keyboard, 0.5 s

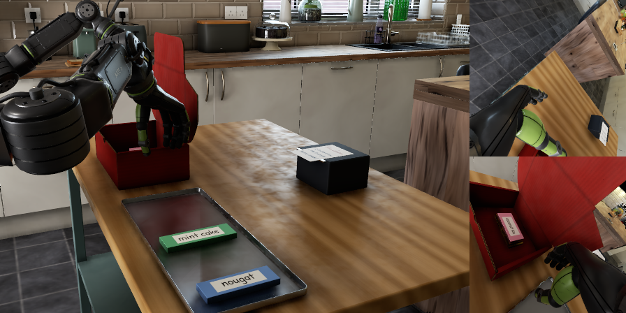R -154 296 976, 0 100 0, 54 0 84, 51, tips 15 14 124, 21 80 125, 4 79 126, -12 80 122, -28 81 109. L -228 178 1399, 68 32 -66, -37 -63 -69, 96, tips 15 12 123, 21 -106 124, 4 -106 125, -13 -107 122, -28 -104 102. Base. Camera 403, 0 31 95, 100 -1 0

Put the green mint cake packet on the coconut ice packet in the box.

R> d31 f10 s73 q19 x1
